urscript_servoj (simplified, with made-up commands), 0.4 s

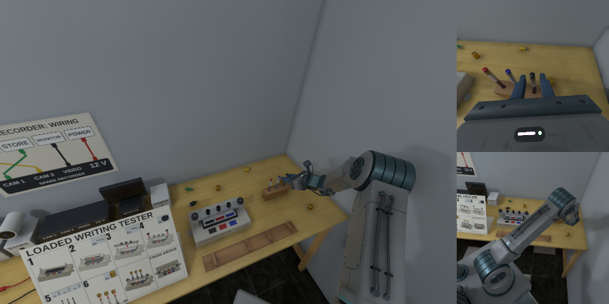R joints 5 59 7 89 94 42 38, 723 158 869, 45 72 -53, 84 -54 0, 28. Torso joints 548. Base. Camera 3 182 1571, 72 29 -63, 38 -93 0
servoj([0.0829, 1.0257, 0.1171, 1.5606, 1.6478, 0.7361, 0.6624])
rq_move(189)
set_torso([0.548])
set_base([0.000, 0.000, 0.0000])

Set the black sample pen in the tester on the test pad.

servoj([0.0826, 1.0270, 0.1169, 1.5584, 1.6475, 0.7352, 0.6630])
rq_move(254)
set_base([0.000, 0.000, -0.0004])
